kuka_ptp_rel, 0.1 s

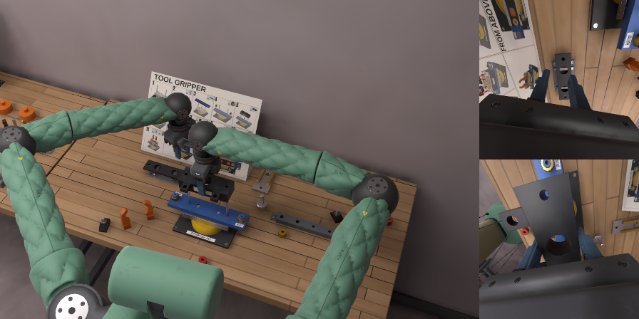R joints 101 12 -91 102 -80 89 0, 653 182 204, -1 0 -100, 100 -1 -1, 58. L joints 107 53 -111 99 -81 81 -64, 810 343 134, 0 0 -100, -95 30 0, 33. Torso joints 596. Base. Camera -379 -325 1566, 63 24 -74, 36 -93 0

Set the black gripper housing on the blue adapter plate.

R: PTP_REL {A1 -0.28, A2 -0.03, A3 -0.18, A4 0.13, A5 -0.36, A6 -0.19, A7 -0.36}
R: GRIP(47.7)
